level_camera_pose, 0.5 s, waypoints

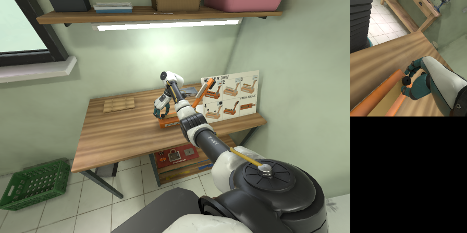R -66 566 539, 0 100 0, -81 0 -58, 32, tips 15 23 124, 24 70 126, 6 71 125, -10 40 66, -21 39 59. Base. Head -34 45. Camera 1449, 1 73 68, 100 -2 0
R483641385500600500419500442032t500500500i500500500m500500500r500500500l500500500 B500500500 E500500

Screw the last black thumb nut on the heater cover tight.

R484641385500600500417499445022t500502500i500493500m501495500 E501500
